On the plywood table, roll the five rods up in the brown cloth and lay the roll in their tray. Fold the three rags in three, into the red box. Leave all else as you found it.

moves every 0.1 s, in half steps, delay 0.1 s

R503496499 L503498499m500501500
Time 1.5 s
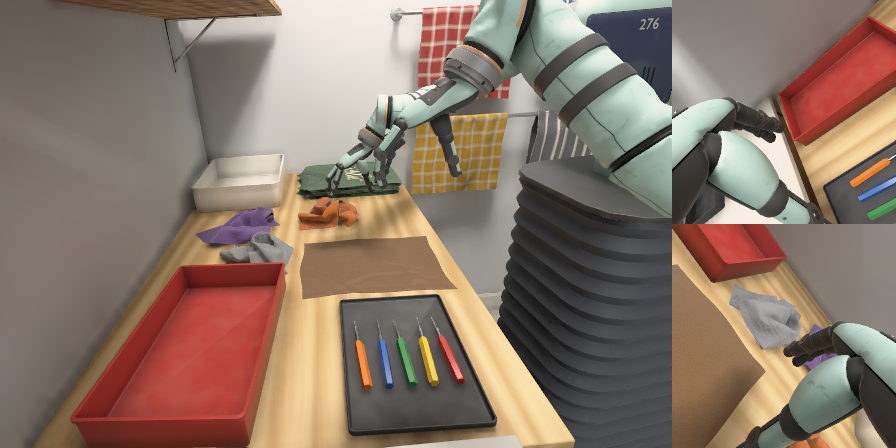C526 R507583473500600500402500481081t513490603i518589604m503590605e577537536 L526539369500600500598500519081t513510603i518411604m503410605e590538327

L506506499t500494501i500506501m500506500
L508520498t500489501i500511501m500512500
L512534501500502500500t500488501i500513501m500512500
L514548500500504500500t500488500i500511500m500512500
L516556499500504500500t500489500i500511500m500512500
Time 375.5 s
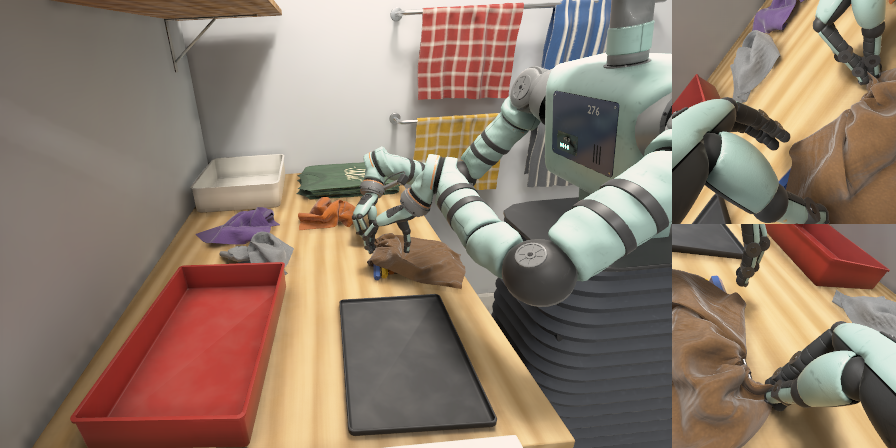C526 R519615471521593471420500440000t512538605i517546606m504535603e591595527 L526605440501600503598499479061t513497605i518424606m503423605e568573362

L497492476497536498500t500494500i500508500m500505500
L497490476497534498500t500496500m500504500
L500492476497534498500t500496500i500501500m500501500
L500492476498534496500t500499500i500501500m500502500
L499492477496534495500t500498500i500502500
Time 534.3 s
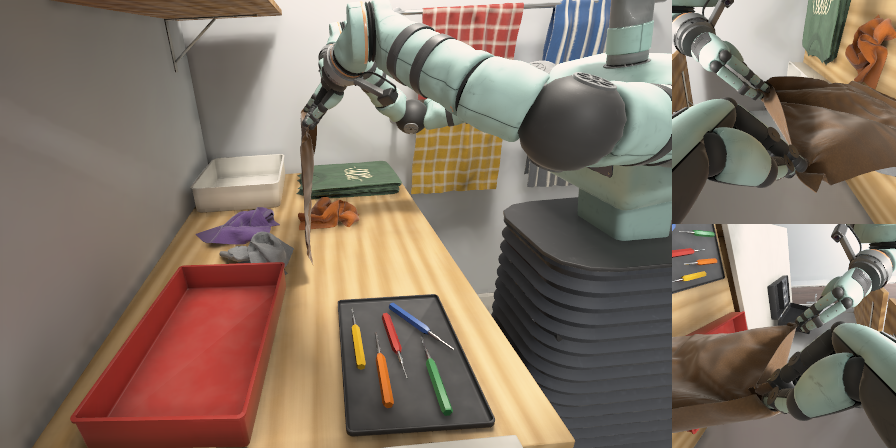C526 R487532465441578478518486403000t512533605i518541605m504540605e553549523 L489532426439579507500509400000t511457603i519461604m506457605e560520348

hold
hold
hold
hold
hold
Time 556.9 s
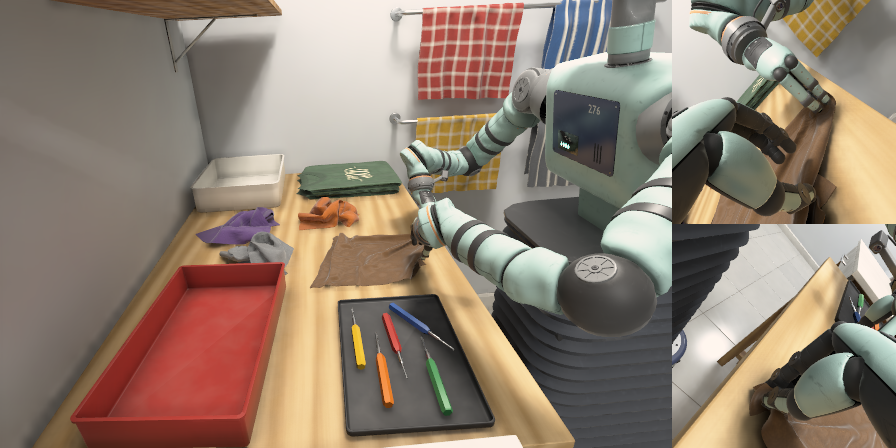C526 R556614470500600498509498400000t512534605i518541605m504540605e601589543 L545608444497594534508534406030t512482605i518439605m503439605e574567341

R503500507 L497522505502500501500
R504498505503500499500 L502518501
R502498504e499504497 L501512498
R502498501502500501500 L501506498
hold
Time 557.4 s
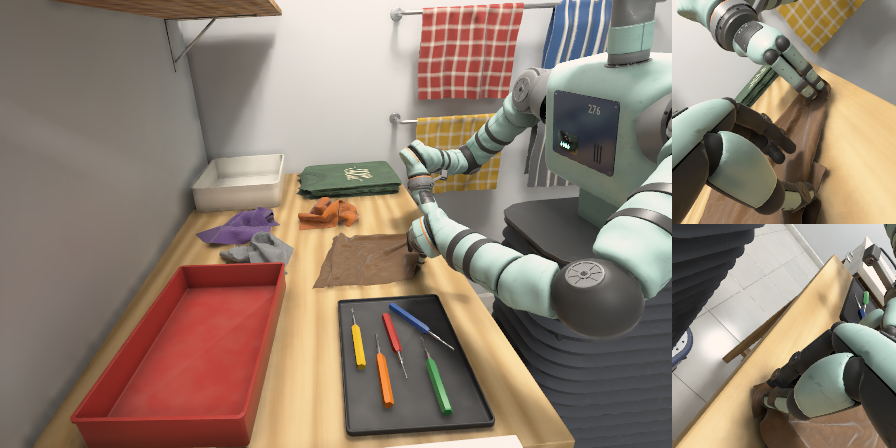C526 R556615472500600500509500400000t512534605i518541605m504540605e601588544 L543614446497594534508534406030t513481605i518439605m503439605e575571344

Lt500502500
hold
hold
hold
Lt500503500
hold
hold
Lt500503501
hold
Lt500504501
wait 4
L507500497t499504501
L510500492
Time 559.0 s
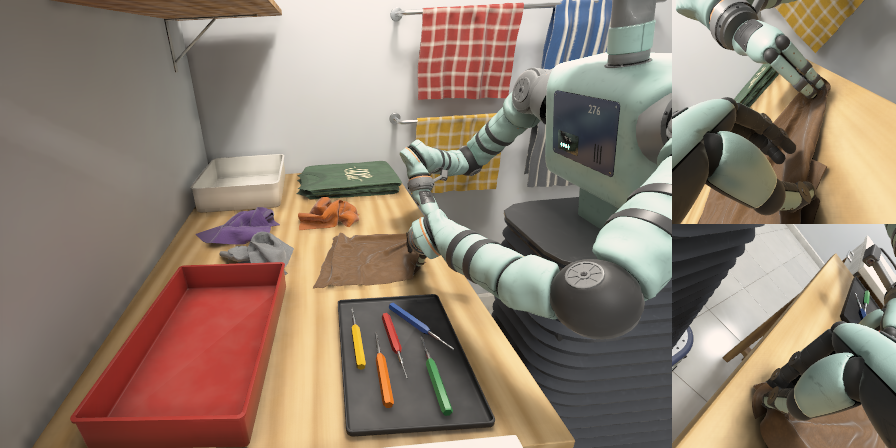C526 R556615472500600500509500400000t512534605i518541605m504540605e601588544 L543614446497594534508534406029t513481604i518439605m503439605e574571344

L516500487t500505501
L520502485
L521504483
L521504483t502506500
L523504482
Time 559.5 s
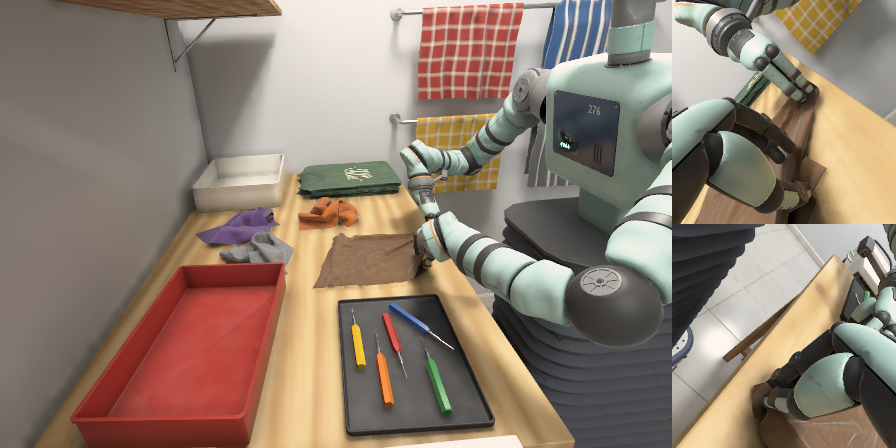C526 R556615472500600500509500400000t512534605i518541605m504540605e601588544 L547614442497594534508534406028t511480605i518439605m503439605e577571340

L521504480t503508500
L518504481
L516504480t503509501
L516506477
L516506477t502510502
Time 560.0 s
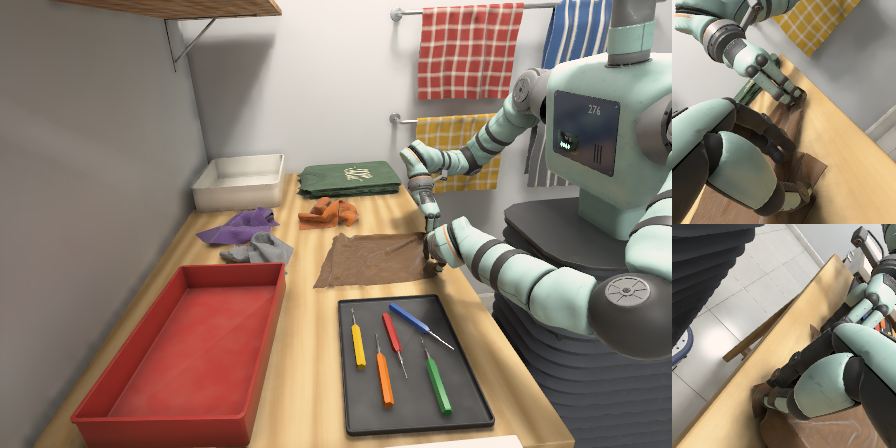C526 R556615472500600500509500400000t512534605i518541605m504540605e601588544 L552615437497594534508534406027t513479603i518439605m503439605e581570335

L516506477t502511502
L514506476t502512502
L512506479t502514502
L509506487t502515502
L507506493t502516502
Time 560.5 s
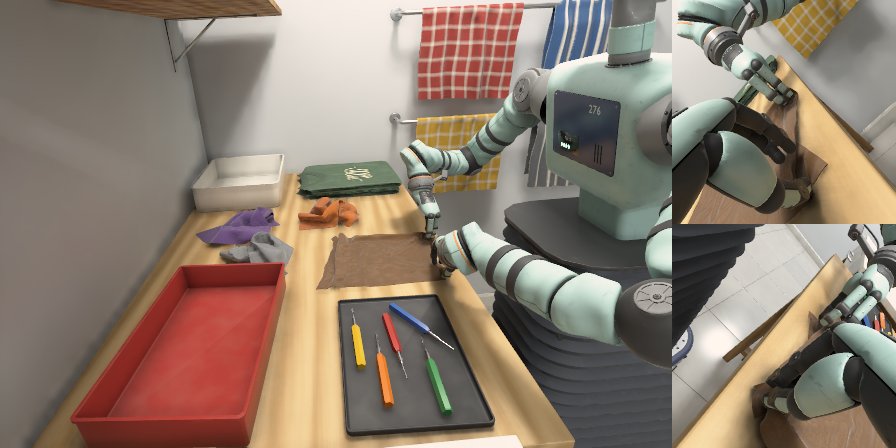C526 R556615472500600500509500400000t512534605i518541605m504540605e601589544 L555615432497594534508534406026t513478604i518439605m503439605e584569330

Lt501517502
L505508496t501518502
hold
Lt502519501
Lt502520501
Lt502521501
Lt502522500
Lt502523500
Lt502523500
Lt502523500
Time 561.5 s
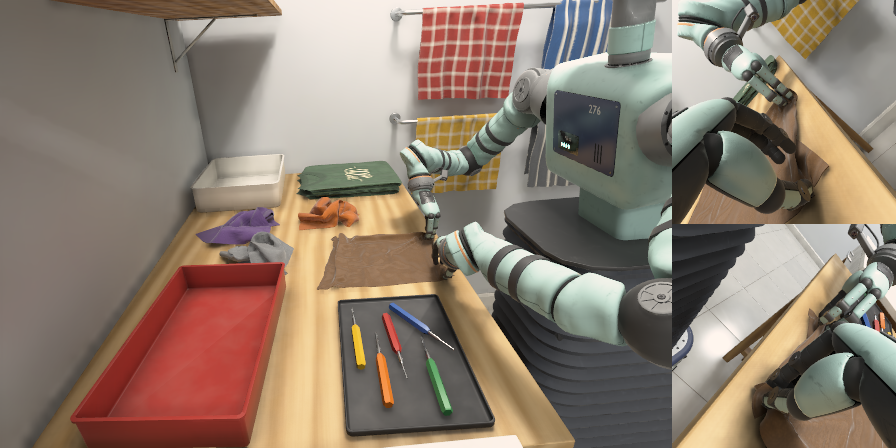C526 R556615472500600500509500400000t512534605i518541605m504540605e601589544 L555614432497594534508534406028t513479604i518439605m503439605e585569329

hold
Lt501522501
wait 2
Lt501521500
Lt501520500
hold
L501496498
L502494497
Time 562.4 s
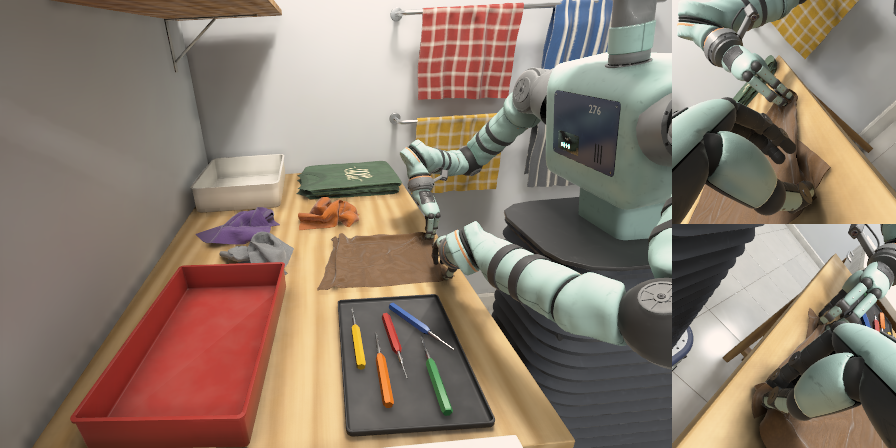C526 R556615472500600500509500400000t512534605i518541605m504540605e601589544 L555614432497594534508534406030t513482604i518439605m503439605e585569329

L504496498
L504492498t500510500
L504488498t499507500
Lt499497500
Lt499487500
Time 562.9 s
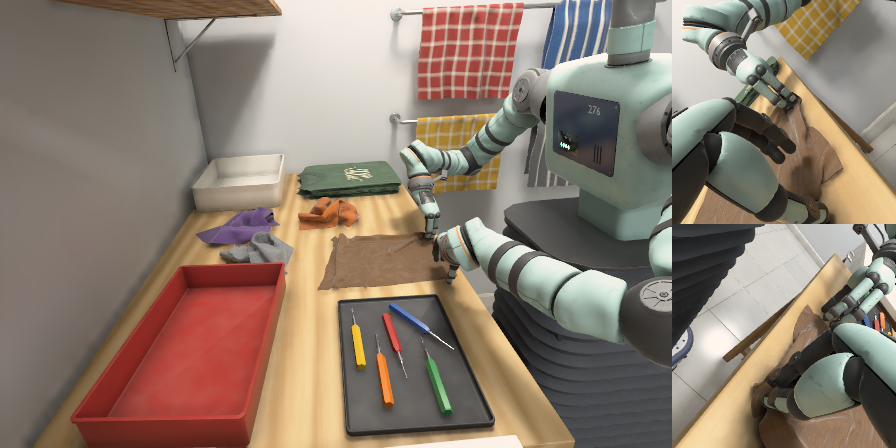C526 R556614472500600500509500400000t512534605i518541605m504540605e601588544 L555612431497594534508534406046t514498605i518439605m503439605e585567329

L503496499t499486500
Lt500489500
hold
L503498502498500499500
L504496505496500499500
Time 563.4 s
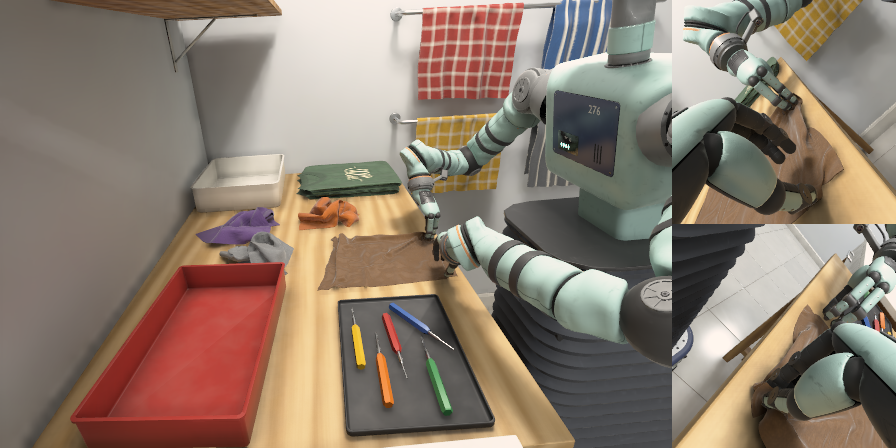C526 R556614472500600500509500400000t512534605i518541605m504540605e601588544 L555612431497594534508534406031t513483605i518439605m503439605e585567329

R502500501 L506496509496500499500
L509496516494500498500
R503500499 L510494517491500499500
L509494516490500500500
R503500499 L507496515493500500500
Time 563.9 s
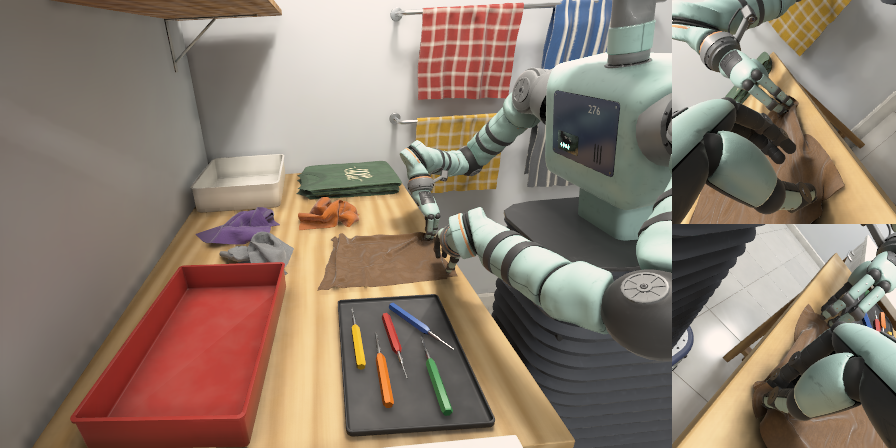C526 R556615472500600500509500400000t512534605i518541605m504540605e601589544 L557611435498596528508528404031t513482605i518439605m503439605e581567331

R503500499 L506502512494500501500
R503500499 L507508507496500499500
R503502499 L505512503
L503510499
R503500499500502500500 L501508498
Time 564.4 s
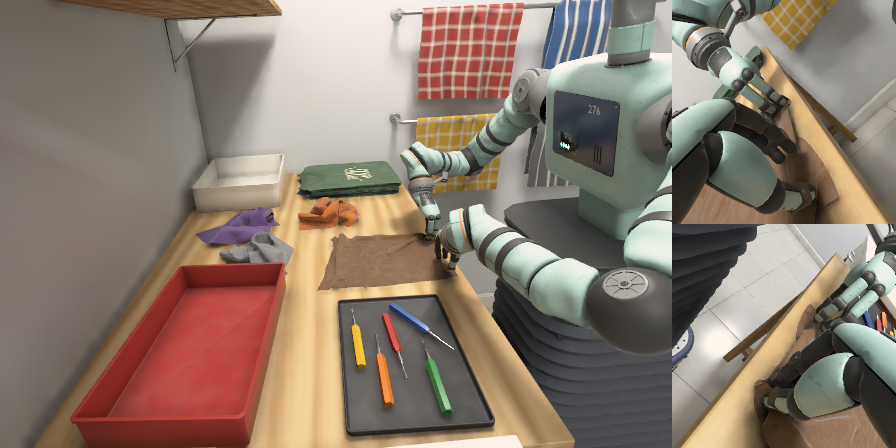C526 R556616472500600500509500400000t512534605i518541605m504540605e602589544 L558614437499597524508524403031t513482605i518439605m503439605e579568335

hold
hold
hold
R501500503t503524488i498484492m500493496 L501502498t499500499
R501500506t502508496i500500499m500505499 L502502497
R502500508t501489500i500515501m500520502 L503502495
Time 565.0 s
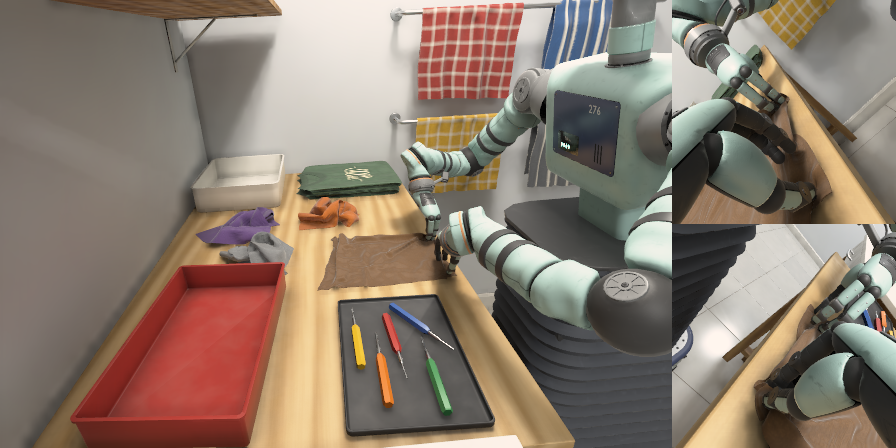C526 R557616472500600500508500400000t512534605i518541605m503540605e602589544 L558615437499597524508524403029t513481605i518439605m503439605e580569335

R502500508t501482500i500519500m500521501 L503500495t499502500
R502500508t501479501i499518500m501516500 L503500495
R501500506t500488500i499518498m501512499 L503500495t499504501
R501500506t500496500i499513498m502508499 L502500494501500503500
R501500506500498500500t500499500i500509499m501502500 L502500494t500505501
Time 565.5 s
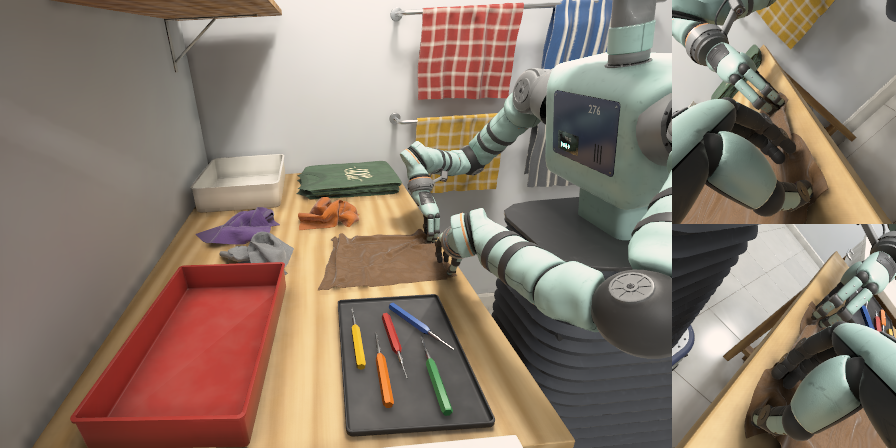C526 R556616474500600500508500400033t513516605i517561605m503562605e603588545 L558615435499597524508524403028t512479603i518439605m503439605e581568334

R501500506i501501501m500499501 L503502495t500506501
R503500507t500502500i501499501m499501500 L503502495
R502500508t500507499i500495501m499500500 L502502494t500507501
R500500507t501512498i500492500m500498499 L502502494t501508502
Rt501514497i500490499m500496499
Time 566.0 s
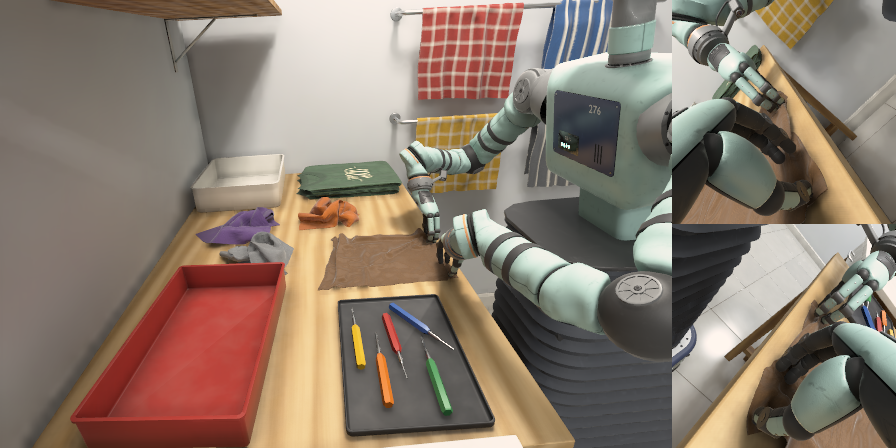C526 R556616476500600500509500400035t513519604i518568605m503565605e604588546 L558615434497597524508524403027t512479604i518439605m503439605e581568332

Rt501510498 Lt501509502
R502500501500500500500t500503500i500495500m500498500 Lt501510501
Rt500498501
Rt499496502i500500501 Lt501511501
Rt499496501 Lt501511501
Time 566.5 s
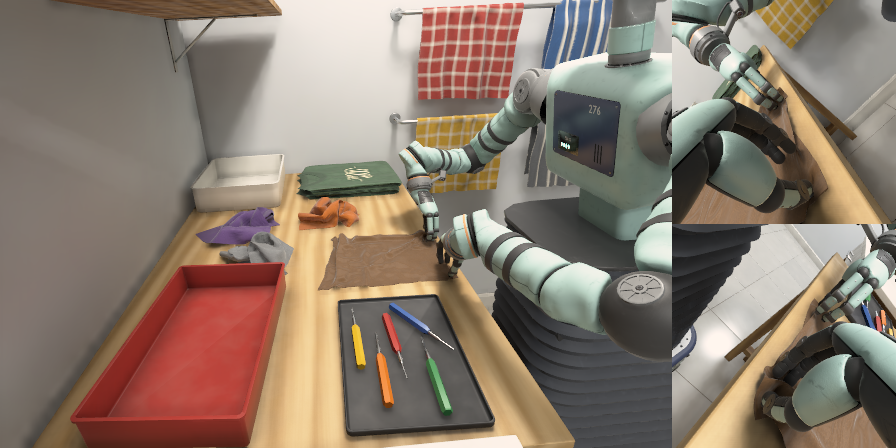C526 R556616476500600499509499400018t514530602i518560605m503561604e604588546 L558615434497597524508524403027t512479604i518439605m503439605e582568332

R501494498m500499501 L502500497t501502501i500503500m500503500
R501480498t500497501 L503486495t501499500i500502500m501501500
R501464503i500501500 L501470491500498500500t501489497i500507498m501504499
R498454513502502501500t500489501i500502500m500502500e487478515 L496460478498492499500t500498500i500501500m500501500
R496458519 L492464465497486498500t500492498i500505499m500503499
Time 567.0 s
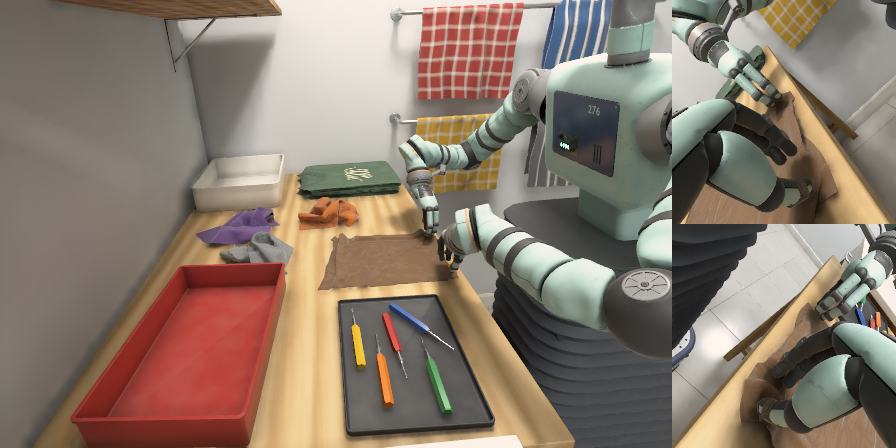C526 R556611477500600500509500400023t513525604i518561605m503560605e602585548 L558611432497597523510524403019t513475603i518444604m504442605e581566331

R496476512 L494478477497488498500t499503501i500499501m500502501
Lt500495499i500503500m500502500
L500498500500500500500t500504501i500499501
hold
Li500498500
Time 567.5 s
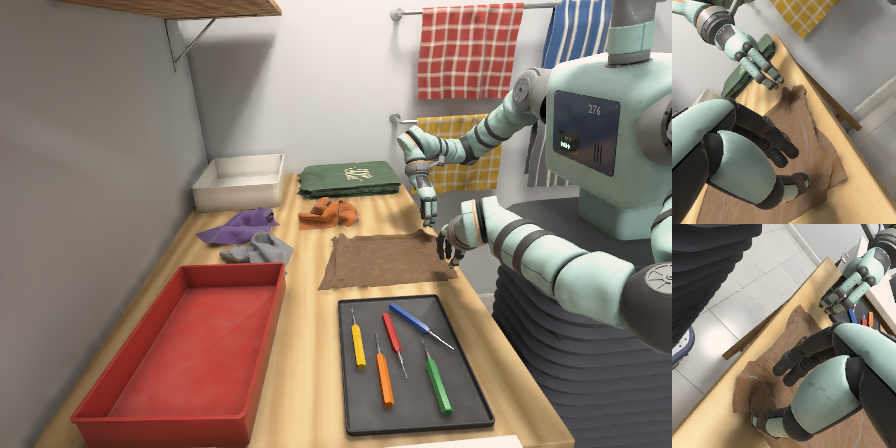C526 R555607479500600500508500400034t513516604i518562605m503562605e601582550 L557607428497598522516522404017t513474604i518445605m504444605e583562327

R502496501 L501496496498496499500
R501494506 L495492482496490499500
R499490512 L490488469492482497500
R496488517 L484486457489474495500
R495486518500502500500 L478486448486470495500
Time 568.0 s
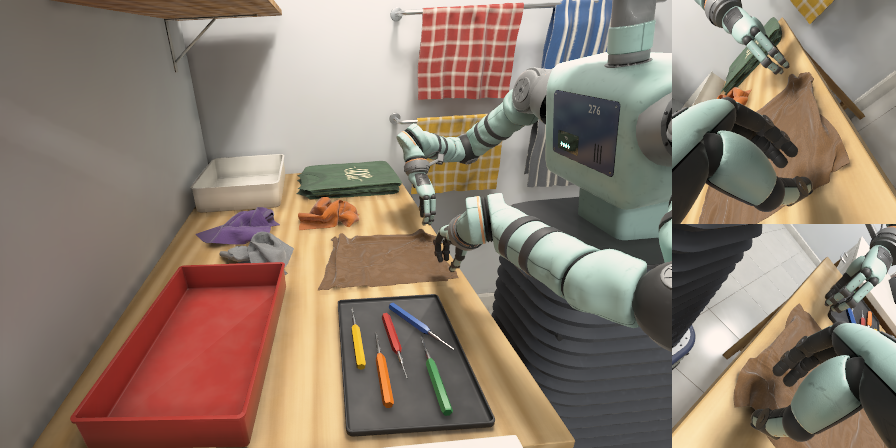C526 R555606481500600500508500400034t513516604i518562605m503562605e601581551 L555606423497599517527517405020t513477604i518444605m504444605e584560325

R496486519 L477484445485468494500
R496486519 L477484445485466494500
R495486521 L477484445483466496500
R495488518 L474486446486468495500
R495490514500502500500 L470492448494466498500
